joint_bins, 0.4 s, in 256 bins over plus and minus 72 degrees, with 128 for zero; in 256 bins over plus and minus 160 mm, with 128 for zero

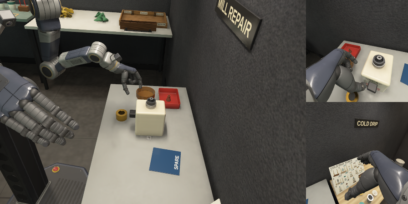R joints 84 60 -42 131 53 -92 65, 425 -358 503, 57 25 -78, 69 -67 28, 96, tips 15 -12 123, 21 106 124, 4 106 125, -13 107 122, -28 104 102. L joints -42 -5 30 119 -22 -77 72, 452 200 212, 36 -26 -90, -61 -79 -2, 40, tips 15 -8 124, 15 -85 125, 6 -43 74, -10 -41 64, -22 -39 58. Torso joints 703. Base. Camera 632 -660 800, -8 80 -60, 99 15 7

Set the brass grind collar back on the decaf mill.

128 128 128 128 128 128 128 255 128 128 128 128 128 128 128 128 128 128 128 128 128 128 128 116 117 129 118 123 123 129 107 128 128 128 128 128 128 128 128 128 128 128 129 128 128 130 128 128 128 128
